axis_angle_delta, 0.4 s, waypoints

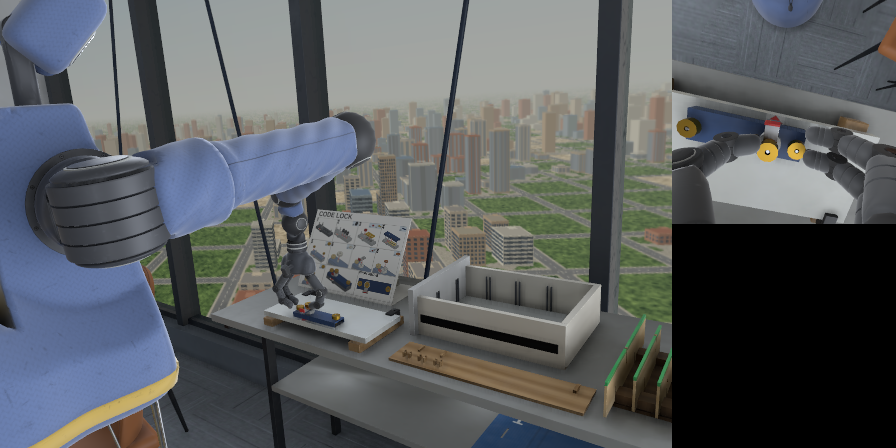R 747 262 75, -1 0 -100, -31 95 1, 49, tips 0 -38 159, 15 34 160, -15 34 160. Base. Camera -163 -959 684, 64 73 -23, 74 -67 -8

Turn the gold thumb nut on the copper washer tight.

position: 1.3 -1.1 0.0; rotation: -0.61 0.41 -0.67 0.2; gripper: 4.4; thumb: 0.0 0.6 -0.1; index: 0.0 0.0 0.0; middle: 0.0 0.0 0.0
base: 0.0 0.0 0.0
